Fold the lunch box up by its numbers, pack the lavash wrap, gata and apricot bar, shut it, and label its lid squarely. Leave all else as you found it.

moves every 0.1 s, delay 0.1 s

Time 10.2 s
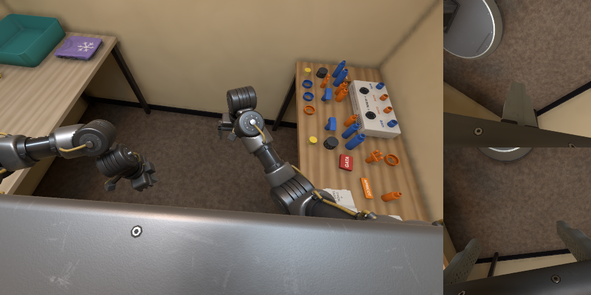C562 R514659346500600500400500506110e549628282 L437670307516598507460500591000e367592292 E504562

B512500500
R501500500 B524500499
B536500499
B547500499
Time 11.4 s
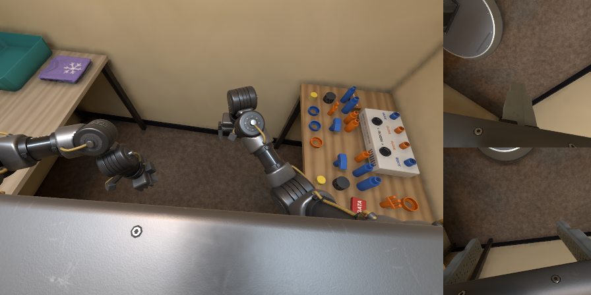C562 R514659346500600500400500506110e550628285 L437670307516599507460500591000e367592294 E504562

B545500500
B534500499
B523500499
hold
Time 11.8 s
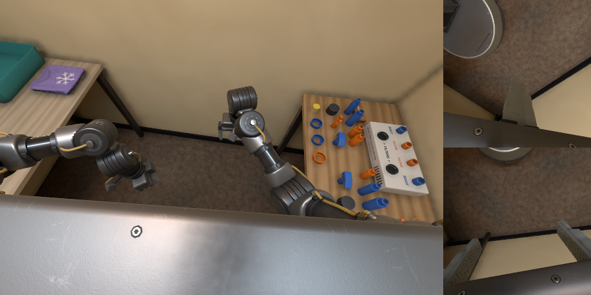C562 R514659345500600500400500506110e549628281 L437670306516599507460500591000e367592291 E504562

B502500498
B499500493
B500500486
B500500479
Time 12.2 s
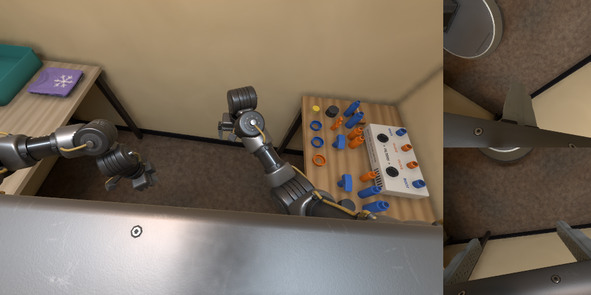C562 R514659346500600500400500506110e550629282 L437670307516598507460500591000e367592292 E504562

B500500473
B500500467
B500500461
R501499499 L501499499 B500500456
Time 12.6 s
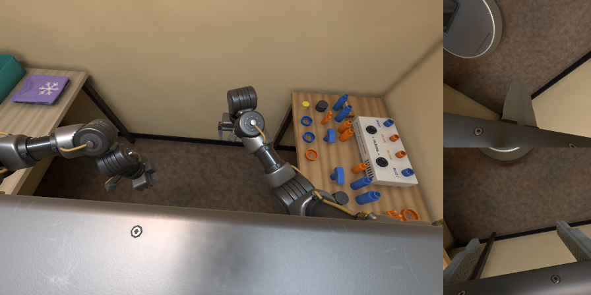C562 R514659346500600500400500506110e550628281 L437670307516598507460500591000e368592293 E504562

B500500451
L501500501 B500500446
B500500440
R501500500 B500500435
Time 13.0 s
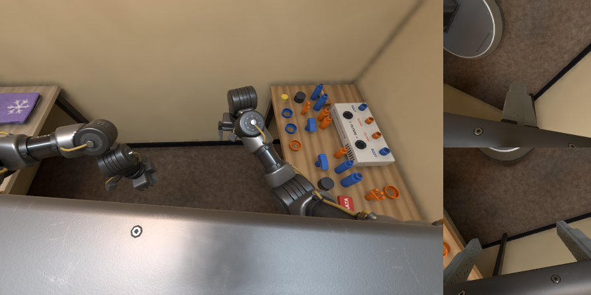C562 R514659346500600500400500506110e551629281 L438670307516598507460500591000e369592295 E504562

B500500431
B500500427
B500500424
B500500421
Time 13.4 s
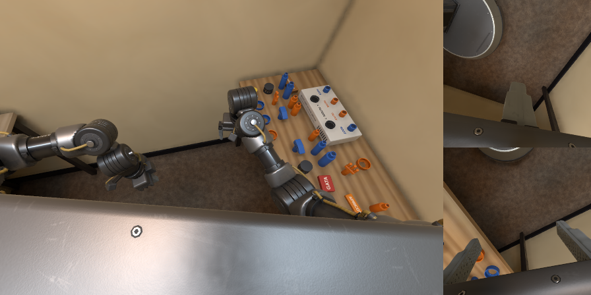C562 R514659346500600500400500506110e551629281 L438670307516598507460500591000e369592296 E504562

B500500417
R501500499 L501500500 B500500415
B500500412
B500500411
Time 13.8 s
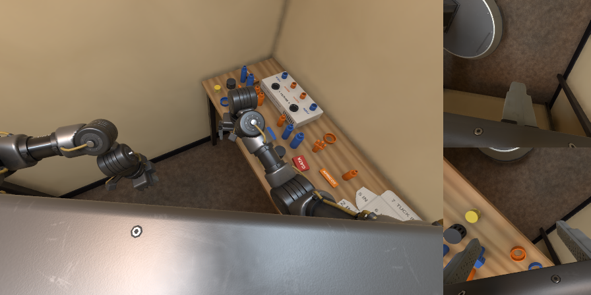C562 R515659346500600500400500506110e552629280 L438670307516598507460500591000e370592296 E504562

B500500409
B500500409
B500500408
B500500408
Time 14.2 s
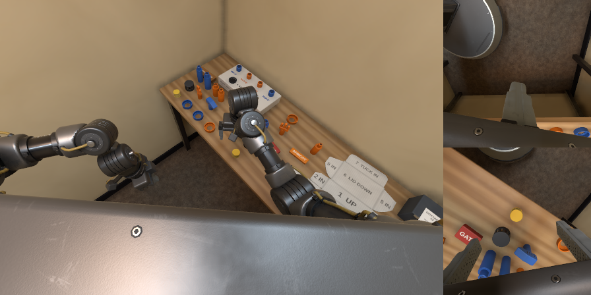C562 R515659346500600500400500506110e550629282 L438670307516598507460500591000e368592292 E504562

B500500408
B500500410
B500500412
B500500413
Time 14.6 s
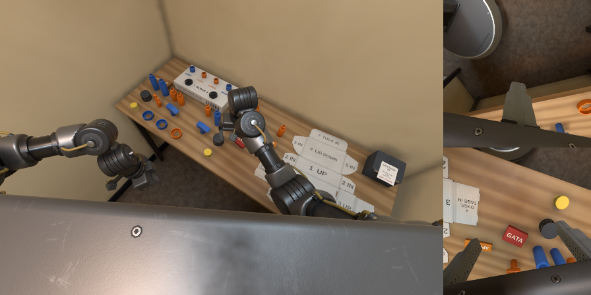C562 R515659346500600500400500506110e551629280 L438670307516599507460500591000e370592296 E504562

B500500415
B500500418
B500500421
B500500425
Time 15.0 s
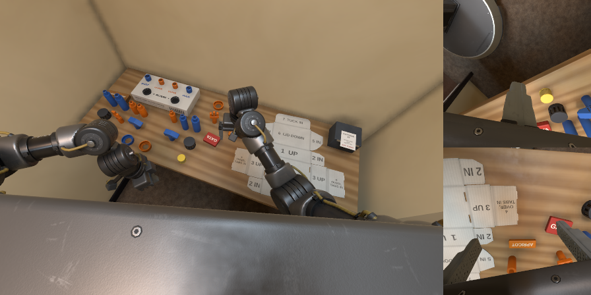C562 R515659346500600500400500506110e550629282 L438670307516599507460500591000e367592292 E504562

B500500428
B500500433
B500500437
B500500442
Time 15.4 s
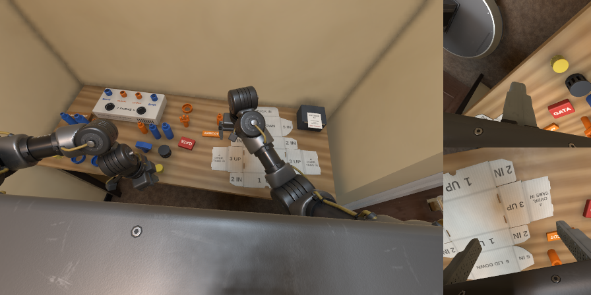C562 R515659346500600500400500506110e551629281 L438670307516599507460500591000e369592295 E504562

R499499500 B500500447
L499500499 B500500452
B500500458
B500500464
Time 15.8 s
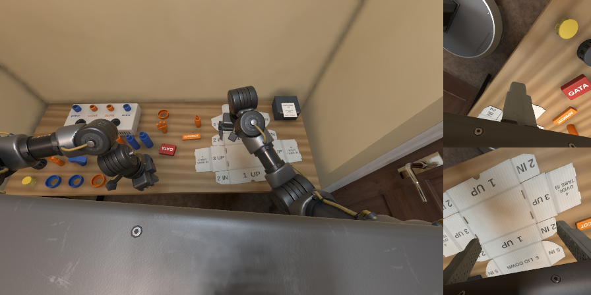C562 R514659346500600500400500506110e550629281 L437670307516599507460500591000e368592294 E504562

B500500469
B500500475
R499500500 B500500481
B500500487
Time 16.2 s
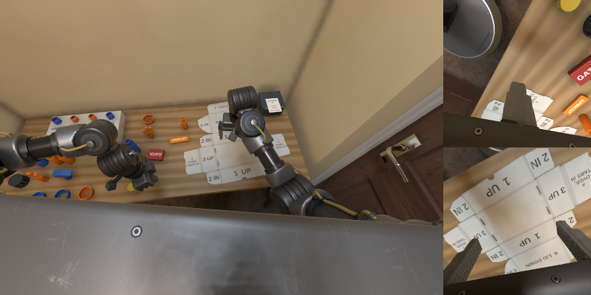C562 R514659346500600500400500506110e550629282 L437670307516599507460500591000e367592293 E504562

L499500499
hold
hold
L500499500
